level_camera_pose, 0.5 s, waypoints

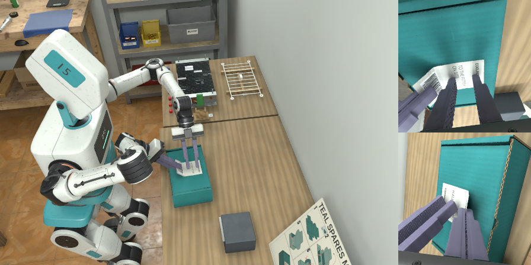R -149 1106 958, 69 71 12, -70 70 -12, 0. L -87 1112 969, 10 82 -57, 99 0 17, 27. Base. Camera 1212, -4 69 72, 100 5 0
R463777489569571512430570488000 L478778492510582443599500517027 B500500500

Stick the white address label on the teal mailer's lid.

R463776489569571512430570488017 L478779492510582444598500517027
